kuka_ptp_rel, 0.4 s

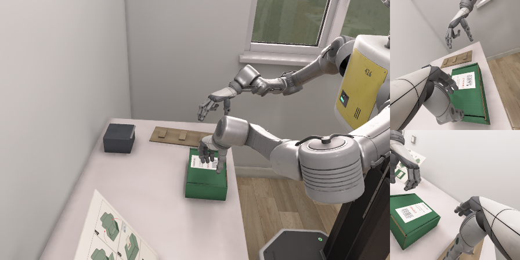R joints 11 48 -28 133 28 -59 42, 553 -205 953, 19 28 -94, 92 29 27, 104, tips 9 -10 133, 26 112 135, 7 113 135, -11 43 71. L joints 74 57 -92 120 61 -34 27, 562 73 939, -5 -2 -100, -44 90 1, 47, tips 13 -19 134, 25 -83 135, 6 -83 136, -11 -83 132. Torso joints 773. Base. Camera 658 918 1598, -2 -85 -53, -100 -1 6

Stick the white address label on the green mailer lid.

R: GRIP(103.6)
L: PTP_REL {A1 -0.35, A2 10.08, A3 0.51, A4 1.88, A5 2.29, A6 0.15, A7 -1.84}
L: GRIP(80.5)
L: SET_thumb({thumb_x -2.3, thumb_y 13.9, thumb_z 0.1})
L: SET_index({index_x 0.0, index_y -13.5, index_z 0.1})
L: SET_middle({middle_x 0.1, middle_y -14.1, middle_z 0.0})
L: SET_ring({ring_x 0.0, ring_y -13.4, ring_z -0.9})
